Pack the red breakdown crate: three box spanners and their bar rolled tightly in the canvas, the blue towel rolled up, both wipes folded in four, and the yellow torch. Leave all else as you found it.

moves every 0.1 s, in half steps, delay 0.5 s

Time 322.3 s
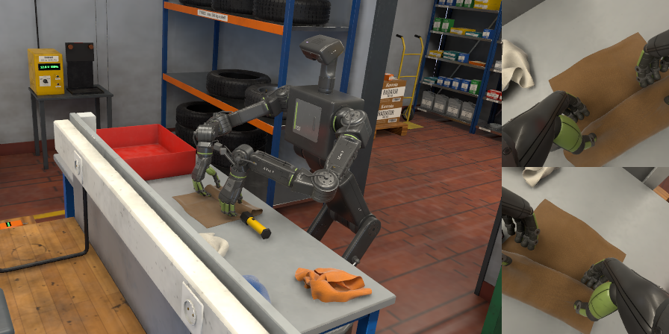C521 R482699694553583519433554449035t515522625i521571626m504572626r488573622l472575610e482655773 L505698660532583547567445551035t515478624i521428626m504428625r488427622l472426609e578658628

L513500484
L513500484
L513498484
L512498483
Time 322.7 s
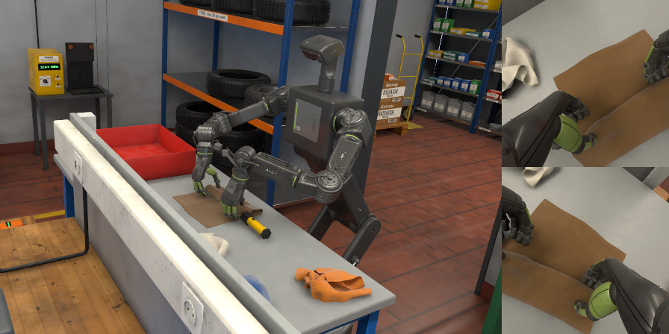C521 R482699694553583519433554449035t515522625i521571626m504572626r488573622l472575610e482655774 L507699657532583547567446551035t515478624i521428626m504428625r488427622l472426609e581658627

L511500486
hold
hold
L501496502
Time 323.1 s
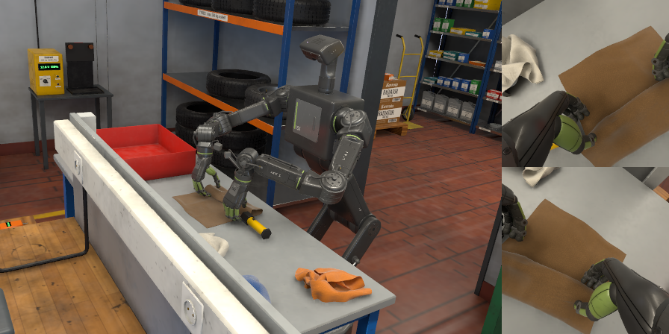C521 R482699694553583519433554449035t515522625i521571626m504572626r488573622l472575610e482655774 L509699653532583547567445551035t515478624i521428626m504428625r488427622l472426609e584658625

hold
hold
hold
hold
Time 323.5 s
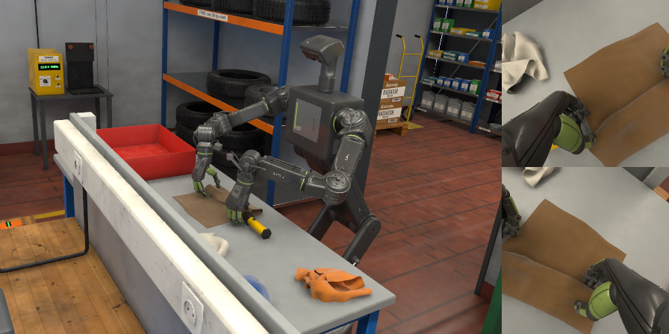C521 R482699694553583519433554449035t515522625i521571626m504572626r488573622l472575610e482655774 L511699650532582547567445551035t515478624i521428626m504428625r488427622l472426609e586658624

hold
L496500501492500512500
L492502499482500522500
L492502499480500526500e522502492
L493502498482500525500
L497502493485500520500
L501502492489500514500
L506500488492500509500
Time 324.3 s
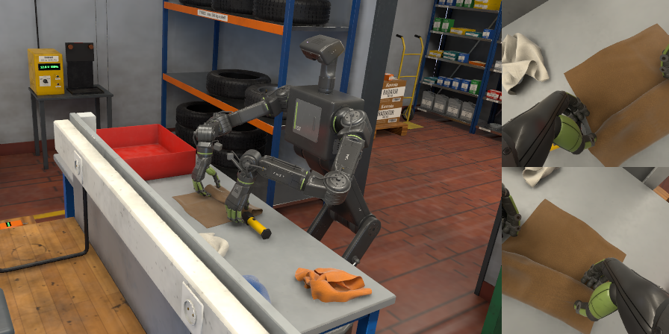C521 R482699694553583519433554449035t515522625i521571626m504572626r488573622l472575610e482655773 L510699650529585545568449552035t515478624i521428626m504428625r488427622l472426609e587658624

L509500485495500507500
L512500483
L512498483
L513498481t499501500
